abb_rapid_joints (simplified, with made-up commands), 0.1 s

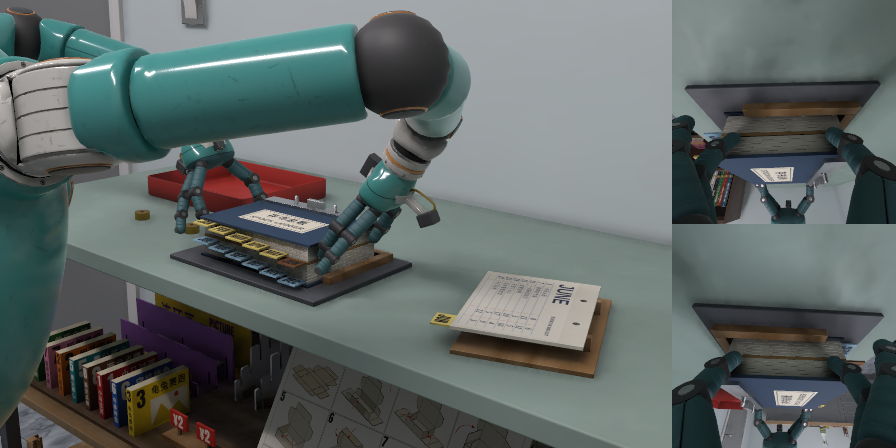R joints 104 88 -91 101 -50 58 14, 493 -251 54, -1 53 -85, -99 -10 -5, 115, tips 0 -56 146, 12 96 135, -12 56 147. L joints 110 57 -88 105 -73 46 61, 488 -6 53, 1 -53 -85, 100 -5 5, 115, tips 0 55 146, 12 -96 134, -12 -57 146. Torso joints 415. Base. Camera -365 -964 406, 72 63 -28, 66 -75 1
T_ROB_R: MoveAbsJ [103.9,88.1,-91.5,100.7,-49.5,58.2,14.0], v10, fine, tool0;
T_ROB_R: g_MoveTo 115.1;
T_ROB_R: Set_thumb [0.0,-56.2,145.6];
T_ROB_R: Set_index [11.5,95.7,134.5];
T_ROB_R: Set_middle [-11.5,56.2,146.6];
T_ROB_L: MoveAbsJ [110.3,57.2,-87.8,105.0,-72.6,46.2,60.8], v10, fine, tool0;
T_ROB_L: g_MoveTo 114.7;
T_ROB_L: Set_thumb [0.0,55.5,145.5];
T_ROB_L: Set_index [11.5,-95.7,134.1];
T_ROB_L: Set_middle [-11.5,-56.9,146.0];
Set_torso [414.6];
Set_base [0.0,0.0,0.0];

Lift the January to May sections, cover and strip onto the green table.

T_ROB_R: MoveAbsJ [104.5,87.7,-91.0,101.3,-49.0,58.3,14.6], v100, fine, tool0;
T_ROB_R: Set_index [11.5,95.4,134.6];
T_ROB_R: Set_middle [-11.5,55.8,146.9];
T_ROB_L: MoveAbsJ [110.8,56.5,-87.1,104.8,-72.0,46.0,61.0], v100, fine, tool0;
T_ROB_L: g_MoveTo 115.3;
T_ROB_L: Set_thumb [0.0,56.5,145.7];
T_ROB_L: Set_index [11.5,-95.8,134.0];
T_ROB_L: Set_middle [-11.5,-55.2,146.8];
